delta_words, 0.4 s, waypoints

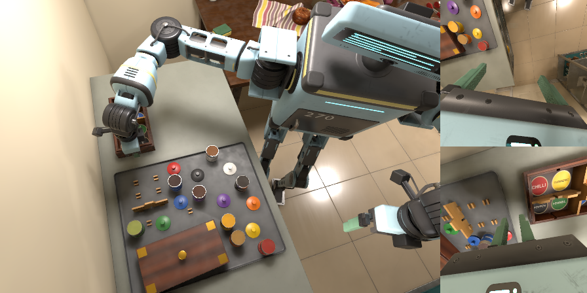R -229 831 393, -1 100 1, -29 -1 96, 24. L 399 589 94, 0 100 0, 99 0 -15, 110. Base. Camera 946, 7 89 45, 100 -8 0

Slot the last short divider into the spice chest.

R right 53 down 6 near 147 ccw 1 L right 0 B500500500
